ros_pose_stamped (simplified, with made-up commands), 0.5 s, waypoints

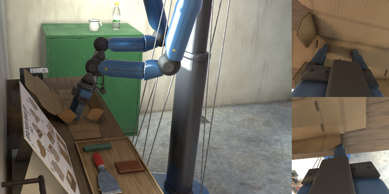R 313 -231 39, 22 3 -98, -15 -99 -7, 0. L 477 -8 19, 38 -6 -92, -15 -99 0, 80. Base. Camera 944 1461 708, -45 -81 -37, -88 47 6
right_pose: {position: {x: 0.3132, y: -0.2312, z: 0.0392}, orientation: {x: -0.991, y: 0.076, z: -0.109, w: 0.026}}
right_gripper: {position: 0.0000}
left_pose: {position: {x: 0.4766, y: -0.0083, z: 0.0193}, orientation: {x: 0.978, y: -0.074, z: 0.194, w: 0.016}}
left_gripper: {position: 0.0797}
base: {forward: 0.0000, left: 0.0000, turn_left: 0.000}

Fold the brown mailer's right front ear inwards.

right_pose: {position: {x: 0.3260, y: -0.2126, z: 0.0314}, orientation: {x: -0.989, y: 0.078, z: -0.110, w: 0.059}}
left_pose: {position: {x: 0.4776, y: -0.0089, z: 0.0061}, orientation: {x: 0.978, y: -0.075, z: 0.192, w: 0.017}}
left_gripper: {position: 0.0799}
